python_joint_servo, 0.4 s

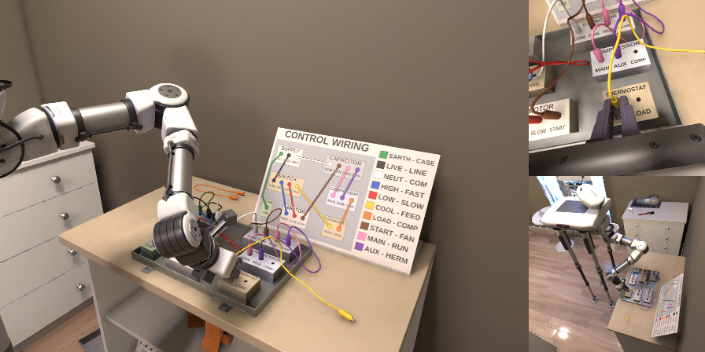R joints 12 96 116 127 -54 -99 -144, 501 -342 54, 65 0 -76, 0 -100 0, 11. Torso joints 675. Base. Camera -19 -752 560, 78 49 -39, 53 -85 1
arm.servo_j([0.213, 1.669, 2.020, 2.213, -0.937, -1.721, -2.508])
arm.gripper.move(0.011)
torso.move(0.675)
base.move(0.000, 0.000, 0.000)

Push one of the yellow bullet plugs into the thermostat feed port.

arm.servo_j([0.211, 1.652, 2.038, 2.195, -0.922, -1.696, -2.501])
arm.gripper.move(0.000)
torso.move(0.674)
